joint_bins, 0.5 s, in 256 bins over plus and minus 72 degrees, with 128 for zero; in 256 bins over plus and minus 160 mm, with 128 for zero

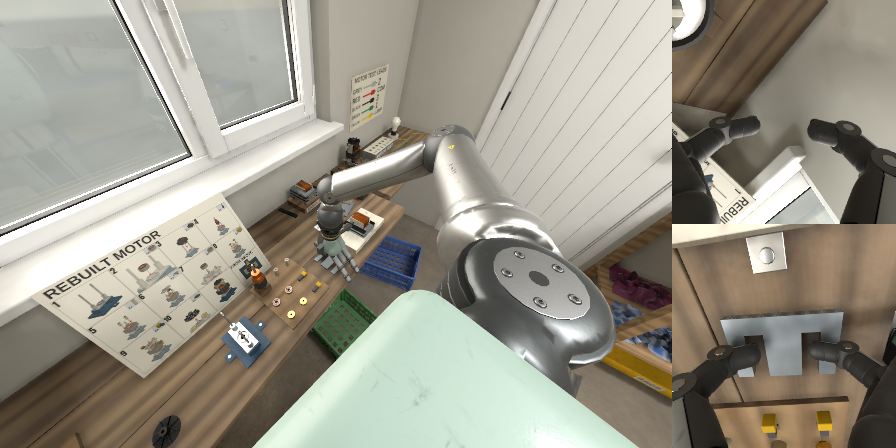R joints 90 58 -118 103 -61 -8 -54, 473 -355 8, 3 -1 -100, -99 -12 -3, 38, tips 0 -28 129, 23 102 129, 0 27 130, -23 102 129. L joints 131 80 -125 136 -80 -30 13, 495 424 259, 59 26 -77, 43 70 57, 39, tips 0 29 129, 23 -102 130, 0 -27 131, -23 -103 129. Torso joints 734. Base. Head -42 46. Camera 114 -54 682, 51 -47 -72, -67 -74 0

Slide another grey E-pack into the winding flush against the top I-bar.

127 128 128 127 129 128 127 23 128 137 125 128 123 132 128 115 123 128 122 133 128 128 128 128 128 128 128 78 128 128 128 128 128 128 128 128 128 128 128 128 128 128 128 128 128 128
